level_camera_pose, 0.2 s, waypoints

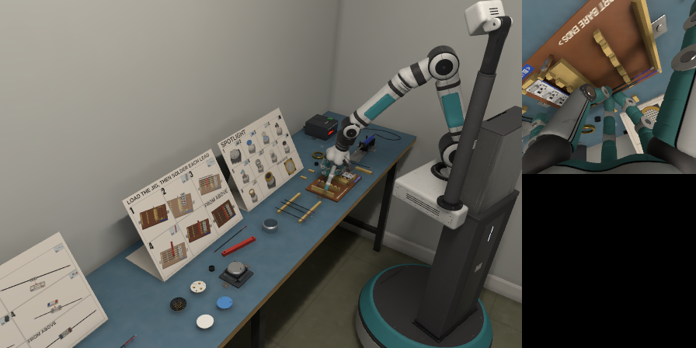R 311 1049 1660, -22 97 14, -81 -26 53, 6, tips 0 -6 145, 116 -38 125, 8 12 148, -7 10 147, -109 -35 131. Base. Camera 1105, 1 53 84, 100 -1 0
R578762665478597514419474553006t500500500i500500500m500500500r500500500l500500500 B500500500

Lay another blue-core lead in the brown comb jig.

R578766666477597512416474547000t500505497m500498499r501496498l499500499
